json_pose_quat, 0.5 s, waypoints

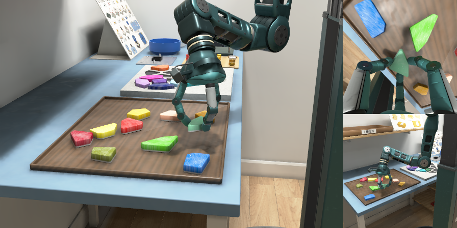R 270 254 64, 1 1 -100, 41 -91 0, 38, tips 0 -28 152, 25 14 152, -23 13 152. Base. Camera 262 1184 395, 8 -94 -32, -100 -8 0
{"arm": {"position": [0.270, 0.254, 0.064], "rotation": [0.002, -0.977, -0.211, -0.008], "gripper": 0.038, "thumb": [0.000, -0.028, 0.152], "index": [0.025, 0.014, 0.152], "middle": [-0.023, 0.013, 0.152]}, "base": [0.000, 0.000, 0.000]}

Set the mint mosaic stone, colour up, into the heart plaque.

{"arm": {"position": [0.392, 0.153, 0.098], "rotation": [-0.021, -0.893, -0.388, -0.227], "gripper": 0.024, "thumb": [0.000, -0.023, 0.151], "index": [0.018, 0.010, 0.150], "middle": [-0.017, 0.010, 0.150]}}
